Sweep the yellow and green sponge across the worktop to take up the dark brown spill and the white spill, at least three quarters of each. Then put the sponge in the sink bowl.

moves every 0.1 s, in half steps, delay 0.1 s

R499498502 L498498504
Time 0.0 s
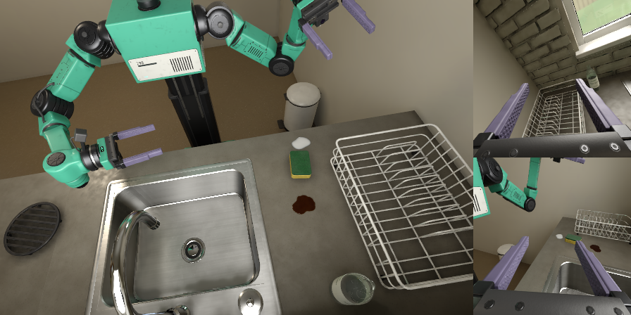C558 R435628351591513539539503408080e342627389 L553577364538518409412537471080e531636437

L497506503502500501500
L497518503505502502500
L494544504510504507500
L489570504517504512500
L487590505522506514500
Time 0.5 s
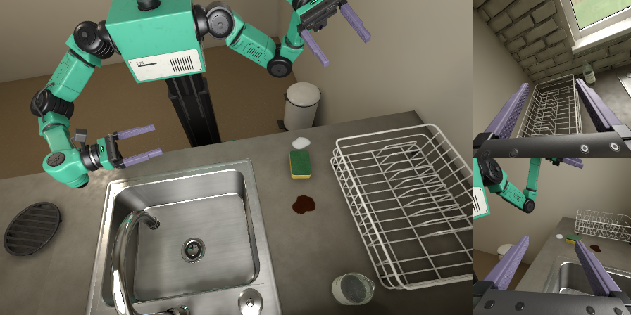C558 R435628351591513539539503408080e342627389 L553584364536524410410536474080e529638438

L484600506525508518500
L484606506525508518500
L484608506528508516500
L483608508528508516500e470526519
L483606508527508518500e470524518
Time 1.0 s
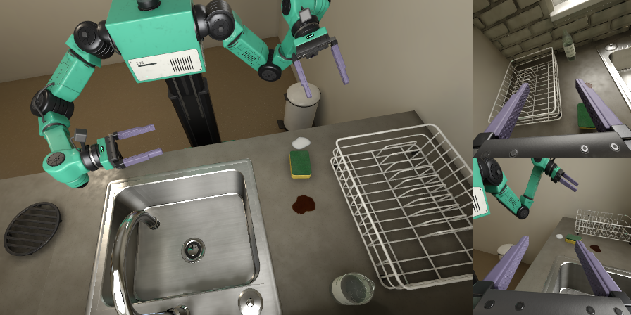C558 R435628351591513539539503408080e342627389 L549612365524549416404526488080e522647444

L483606508527508518500e474520519
L483606508528506516500
L483606508528506516500
L484604511527508518500
L485604509525508518500e485508513
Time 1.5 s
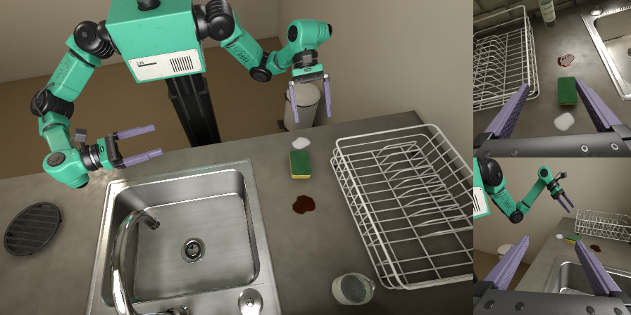C558 R435628351591513539539503408080e342627389 L545641367509571430401512499080e515652449

L484604506524508515500e485508509
L485596494519506512500e488508503
L489582480512502507500e489508495
L493560475505502502500e491506490
L496538479502500501500
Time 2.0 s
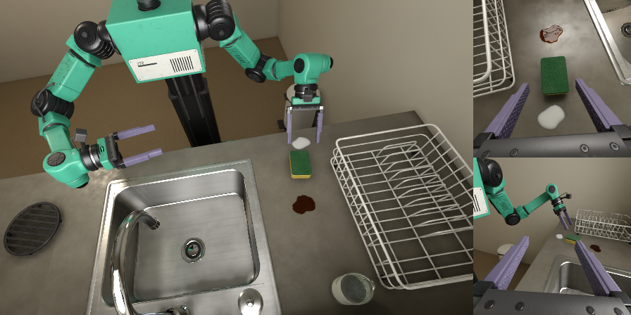C558 R435628351591513539539503408080e342627389 L542666364497582442400500505080e511654452

L499520488
hold
L499498502
hold
hold
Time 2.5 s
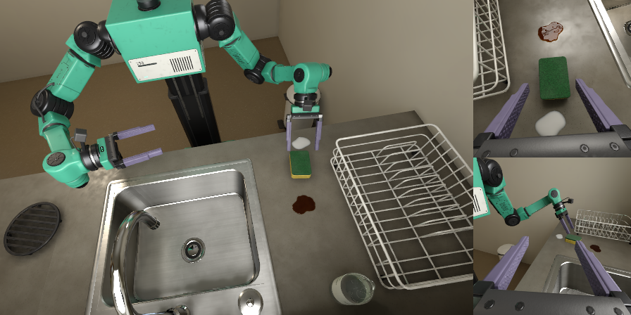C558 R435628351591513539539503408080e342627389 L542670362497582443400500505080e510655451

hold
hold
L498496504
hold
hold
